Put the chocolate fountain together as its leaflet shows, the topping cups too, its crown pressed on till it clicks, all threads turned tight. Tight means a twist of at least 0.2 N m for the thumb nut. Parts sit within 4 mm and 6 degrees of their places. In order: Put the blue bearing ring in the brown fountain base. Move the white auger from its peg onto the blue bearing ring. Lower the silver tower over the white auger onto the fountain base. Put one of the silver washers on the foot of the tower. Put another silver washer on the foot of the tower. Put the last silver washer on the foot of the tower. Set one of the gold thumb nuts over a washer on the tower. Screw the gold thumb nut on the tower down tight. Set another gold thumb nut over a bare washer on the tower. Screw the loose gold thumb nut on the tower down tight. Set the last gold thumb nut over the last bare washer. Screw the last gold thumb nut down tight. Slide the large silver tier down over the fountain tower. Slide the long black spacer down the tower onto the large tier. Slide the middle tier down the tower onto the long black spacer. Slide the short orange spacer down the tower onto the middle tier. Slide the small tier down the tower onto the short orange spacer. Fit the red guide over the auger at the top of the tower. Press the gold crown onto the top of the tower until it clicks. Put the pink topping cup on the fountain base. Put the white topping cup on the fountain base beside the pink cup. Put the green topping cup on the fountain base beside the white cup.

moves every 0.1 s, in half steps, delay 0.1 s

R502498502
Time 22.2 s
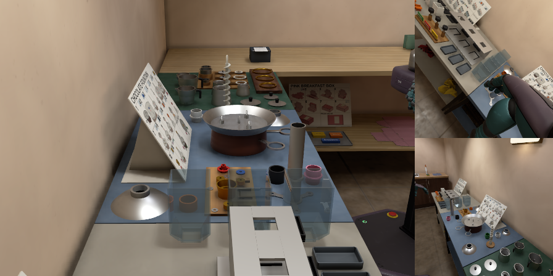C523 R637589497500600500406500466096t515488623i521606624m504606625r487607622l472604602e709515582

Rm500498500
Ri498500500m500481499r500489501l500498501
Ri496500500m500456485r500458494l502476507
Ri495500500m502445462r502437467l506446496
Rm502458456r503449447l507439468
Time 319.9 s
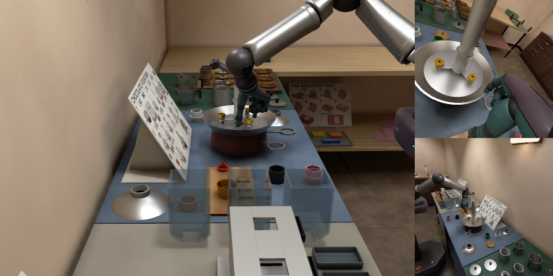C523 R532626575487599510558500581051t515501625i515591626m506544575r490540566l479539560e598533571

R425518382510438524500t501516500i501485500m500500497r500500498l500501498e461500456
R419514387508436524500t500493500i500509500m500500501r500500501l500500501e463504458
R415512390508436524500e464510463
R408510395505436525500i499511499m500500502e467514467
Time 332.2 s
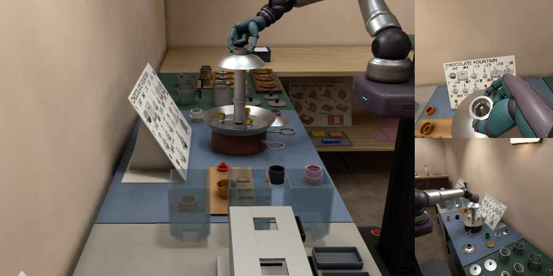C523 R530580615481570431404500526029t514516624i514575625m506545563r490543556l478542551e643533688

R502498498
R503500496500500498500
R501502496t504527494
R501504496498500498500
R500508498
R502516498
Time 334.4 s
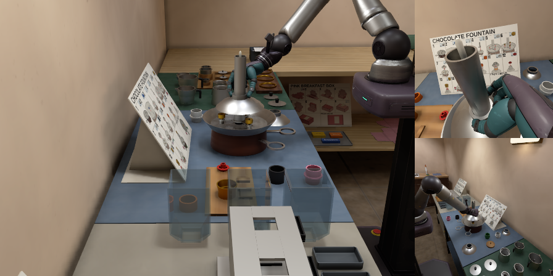C523 R530617615482570431404502526029t515516624i514575625m506545563r490543556l478542551e622520672

hold
Rt501514498i502487498
Rt501500500i500499500
Rt500498500i500502500
Rt500496500i500504500
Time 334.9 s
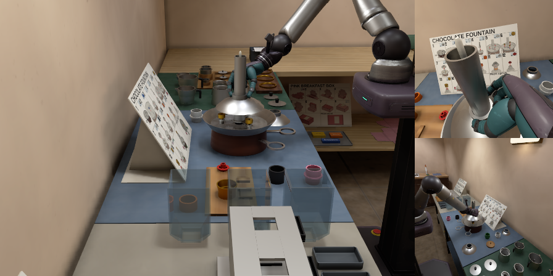C523 R530617615482570431404502526030t515516624i514576625m506545563r490543556l478542551e622520672

Rt500493500i500508500m500499503r500499502l500499501
Rm500499507r500499504l500498504
Rt500497500m500498507l500499503
Ri501501500m500500506r500499506l501499506
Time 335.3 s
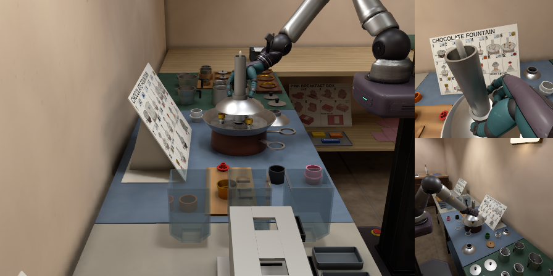C523 R530617615482570431404502526041t515508625i514584625m506544568r490542559l478540554e622520672

R505498505m500500505
R509494518r500499505l501499504
R515492527500498500500r500500502
R515482541500500500500m500500501r500500502e593624623
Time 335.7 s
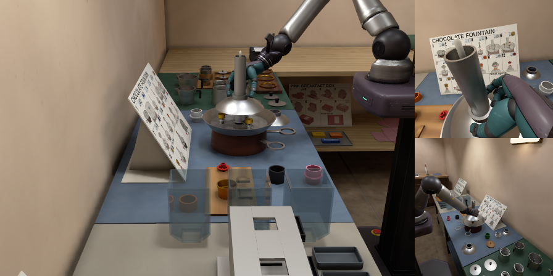C523 R530617616482570431404502526041t515509624i515585625m506543573r490541564l479539559e623521673

R515474552e609662636
R512468557
R511468549
R509480528
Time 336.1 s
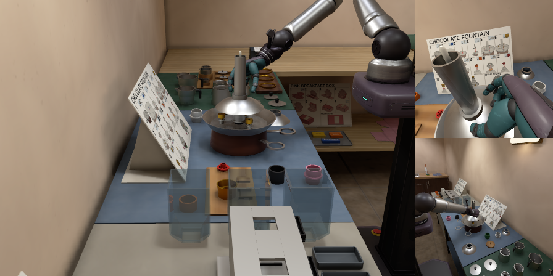C523 R532614623482570431404502527041t515509625i515585625m506543574r490540566l479539559e638540692

hold
hold
R502498498
hold
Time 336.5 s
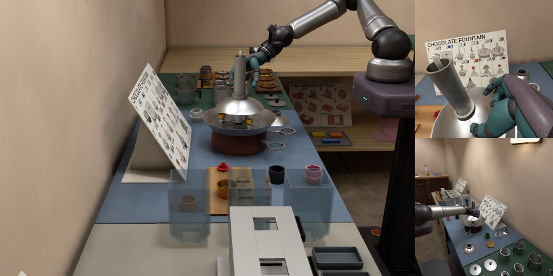C523 R533612627482570431404502526041t515509625i515585625m506543574r490540566l479539559e643548696

hold
hold
hold
R503498496
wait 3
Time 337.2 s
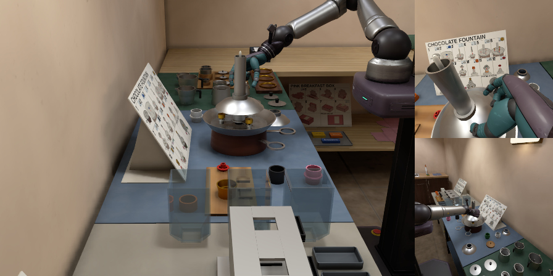C523 R533612626482570431404502526041t515509625i515585625m506543574r490540566l479539559e643548696

R500500498
Re494478491
Re490454480
Re487440471
R502498498e487442471
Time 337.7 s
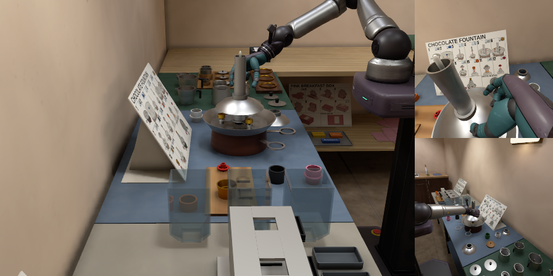C523 R533612626483570431404502526041t515509625i515585625m506543574r490540566l479539559e642543693

Re489452473
Re490460478
Re490468480
Re491474484
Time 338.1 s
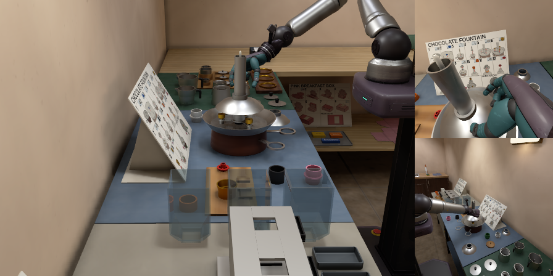C523 R533612626482570431404502526041t515509625i515585625m506543574r490540566l479539559e640536690

Re492480486
Re494482489
Re494484489
Re494484489
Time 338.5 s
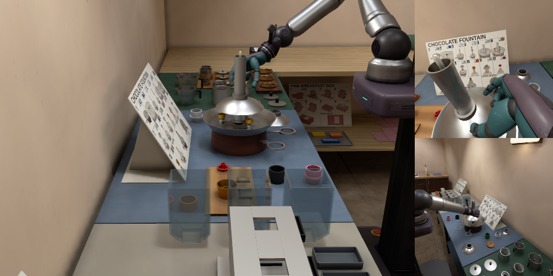C523 R533612626482570431404502526041t515509625i515585625m506543574r490540566l479539559e639533688

Re494486489
Re494486489
Re496488491
Re496488491
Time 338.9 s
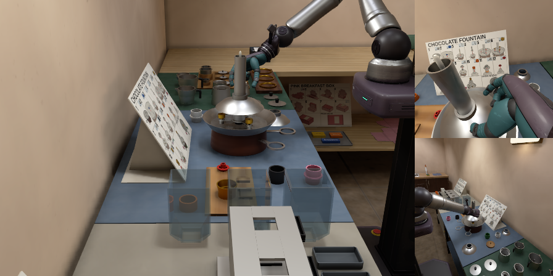C523 R533612626482570431404502526041t515509625i515585625m506543574r490540566l479539559e638530686

Re494486489
Re494486489
Re494484487
Re492484486
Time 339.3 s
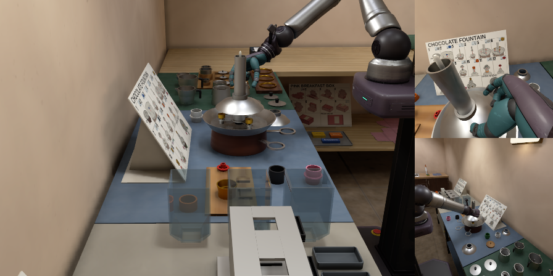C523 R533612626482570431404502526041t515509625i515585625m506543574r490540566l479539559e638529685

Re491482484
Re491482484
hold
hold
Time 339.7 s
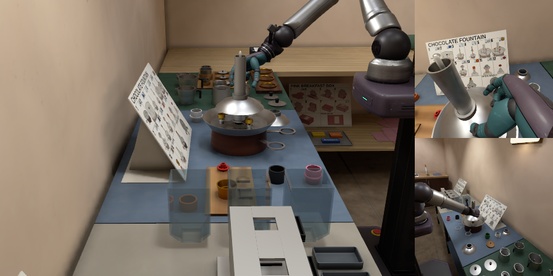C523 R533612626483570431404502526041t515509625i515585625m506543574r490540566l479539559e636526682

hold
hold
hold
R516490503500496502500t500494500i500506500
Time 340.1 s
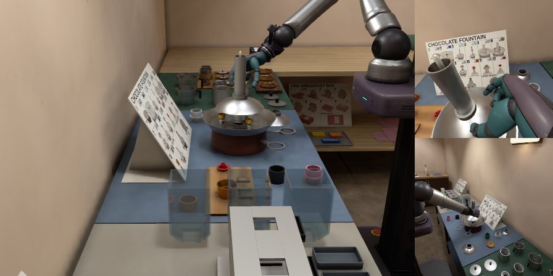C523 R533612626482570431404502526041t515509625i515585625m506543574r490540566l479539559e636525682

R536480505500490502500e526468479
R564462504502482502500i500505500e547442456
R586450498502474500500e559426438
R595446479500466500500e559428434
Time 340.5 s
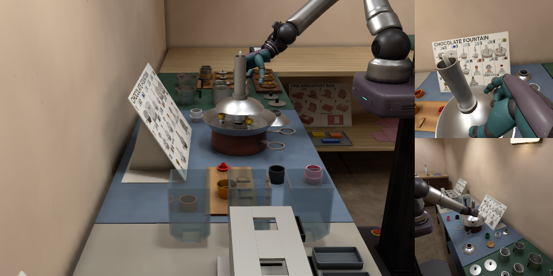C523 R541607627487570430402500519049t515503625i515591625m506543574r490540566l479539559e642518677

R596454457500462500500
R583470428500460500500
R567488403500462500500
R548508383500466500500
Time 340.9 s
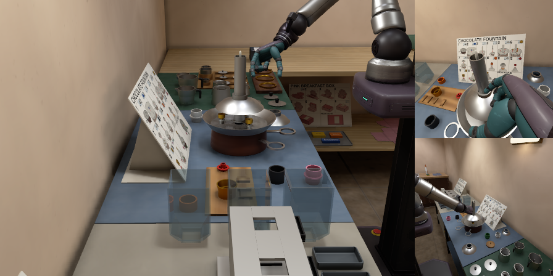C523 R554602620499571429400500501050t515503625i515591625m506543574r490540566l479539559e648512670

R531524369500470500500
R517540365500476500500
R505550363500480500500
R499558364500484500500
